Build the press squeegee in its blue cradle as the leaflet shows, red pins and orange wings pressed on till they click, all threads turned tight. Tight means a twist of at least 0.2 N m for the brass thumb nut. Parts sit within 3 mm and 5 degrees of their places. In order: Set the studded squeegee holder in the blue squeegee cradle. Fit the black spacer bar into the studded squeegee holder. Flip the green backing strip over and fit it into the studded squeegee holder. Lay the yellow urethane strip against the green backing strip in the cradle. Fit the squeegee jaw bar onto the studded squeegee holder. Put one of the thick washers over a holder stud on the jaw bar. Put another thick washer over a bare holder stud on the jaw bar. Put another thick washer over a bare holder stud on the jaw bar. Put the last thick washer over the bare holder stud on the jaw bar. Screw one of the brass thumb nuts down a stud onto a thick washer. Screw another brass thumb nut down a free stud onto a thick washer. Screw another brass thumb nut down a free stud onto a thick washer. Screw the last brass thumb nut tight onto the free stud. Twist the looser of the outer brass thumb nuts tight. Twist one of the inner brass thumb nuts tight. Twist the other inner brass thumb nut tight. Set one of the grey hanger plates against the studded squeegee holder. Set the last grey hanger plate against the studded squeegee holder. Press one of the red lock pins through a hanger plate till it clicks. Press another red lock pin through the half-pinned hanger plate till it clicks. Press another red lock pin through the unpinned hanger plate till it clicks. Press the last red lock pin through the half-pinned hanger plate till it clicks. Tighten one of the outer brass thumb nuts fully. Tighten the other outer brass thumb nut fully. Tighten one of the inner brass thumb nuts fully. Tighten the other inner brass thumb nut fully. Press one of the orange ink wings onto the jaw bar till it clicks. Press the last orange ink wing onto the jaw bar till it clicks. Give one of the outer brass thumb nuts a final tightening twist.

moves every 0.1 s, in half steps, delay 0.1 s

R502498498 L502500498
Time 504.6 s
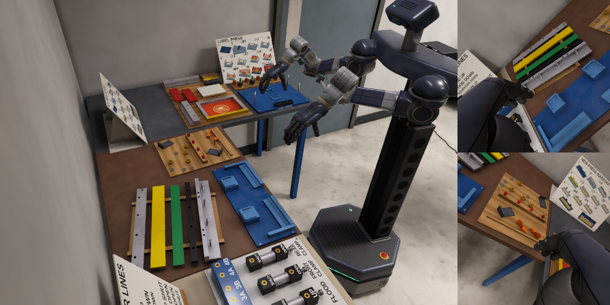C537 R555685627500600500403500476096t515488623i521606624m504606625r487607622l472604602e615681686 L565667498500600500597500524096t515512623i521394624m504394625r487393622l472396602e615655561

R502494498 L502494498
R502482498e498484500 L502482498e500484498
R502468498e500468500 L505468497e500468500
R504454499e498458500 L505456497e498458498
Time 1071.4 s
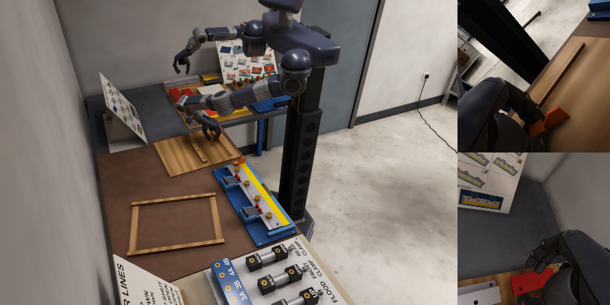C537 R434691700500600500404500529035t515522624i524572625m506572625r490540566l478539559e528646733 L478746612510599499401510501013t515468624i524440626m506440625r491460559l479460553e496670567

L515460473501490501500r499499499l500499498
L527462445501480501500e497492393
L537466420500470500500e514498365
L547470401500462497500r500499499e537506350
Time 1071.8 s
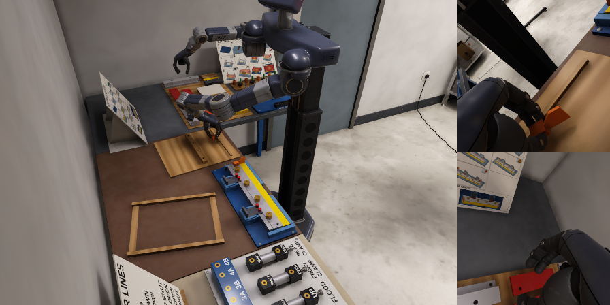C537 R434691701500600500404500529035t515522624i524572625m506572625r490540566l478539559e528646733 L480738606509600501401509493013t515468624i524440626m506440625r490459557l478459551e494668552

L552476392501458499500e559510350
L552478389501458499500e579510358
L552480389500458497500e594506371
L552482389499458499500e608502385
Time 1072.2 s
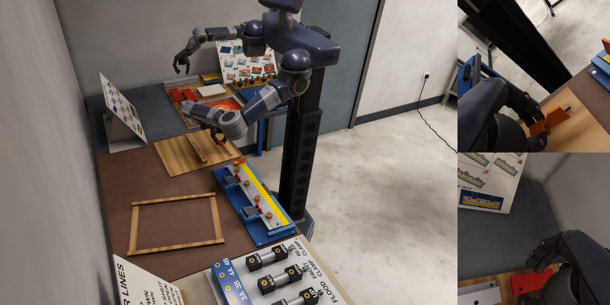C537 R434691700500600500404500528035t515522624i524572625m506572625r490540566l478539559e528646733 L489733587509600503406509467013t515468624i523440626m506440625r490458556l478458551e507670519

L552484389500458500500e620498399
L552488387501458499500e629496415
L552490387500456497500e637492431
L552490387499456499500e636486449
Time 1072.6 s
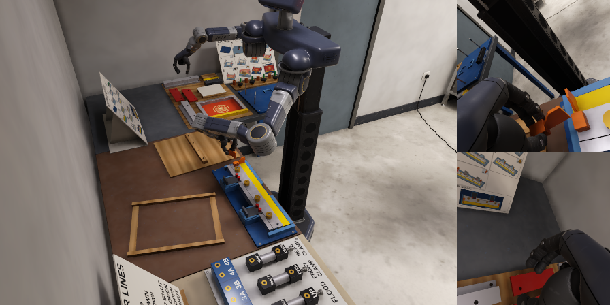C537 R434691700500600500404500529035t515522624i524572625m506572625r490540566l478539559e528646733 L501730560507599507424510436013t515468624i523440626m506440625r490458556l478458551e534670496

L552490387499458499500e635484465
L552490387500458500500e628482481
L552492389500458500500e619482494
L552494389499458499500e609482504
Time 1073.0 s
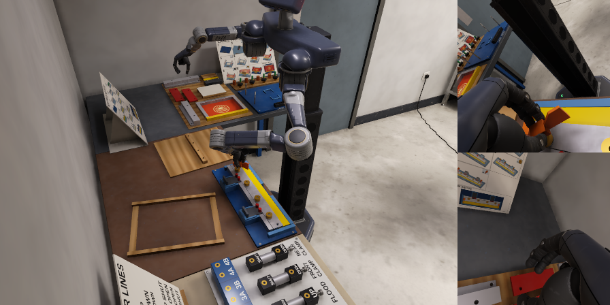C537 R434691700500600500404500529035t515522624i524572625m506572625r490540566l478539559e528646733 L512727535505599509449510414013t515468624i523440626m506440625r490458556l478458551e564667488

L552496387499456499500e597482511
L550496388500456500500e580484515
L552498389500458500500e567486516
L552500389499458499500e553490517
